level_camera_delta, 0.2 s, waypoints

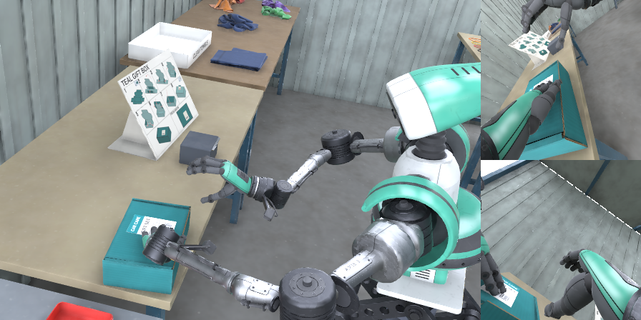R -24 710 1075, -90 44 5, -44 -90 -1, 84, tips 15 -3 124, 21 96 125, 4 96 125, -12 97 122, -27 96 107. L -82 838 892, -2 99 12, 12 13 -98, 34, tips 56 -104 74, 28 -146 94, 6 -159 95, -17 -148 93, -40 -123 85. Base. Camera 1683, 6 50 86, 99 -12 0

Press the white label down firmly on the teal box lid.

R498501500500500500499t500501500i500499500m500499500r500500500l500499500 L486509509493500498484t500500500i499503503m497509510r498506507l500500500 B500500500
